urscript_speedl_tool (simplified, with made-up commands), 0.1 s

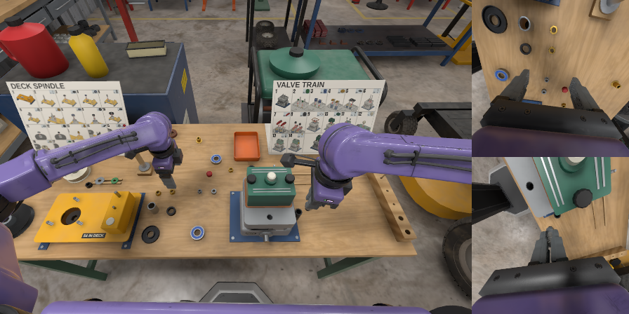R 191 480 219, 1 100 1, 20 -1 98, 10. L -206 584 366, 0 100 0, -1 0 100, 80. Base. Camera 715, 0 80 60, 100 0 0

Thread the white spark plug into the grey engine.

right: speedl(in_tool([0.201, -0.013, 0.029, 0.03, -0.02, -1.00]), a=5)
right: rq_move(255)
left: speedl(in_tool([0.000, 0.000, 0.000, 0.00, 0.00, 0.00]), a=5)
left: rq_move(37)
set_base([0.000, 0.000, 0.00])
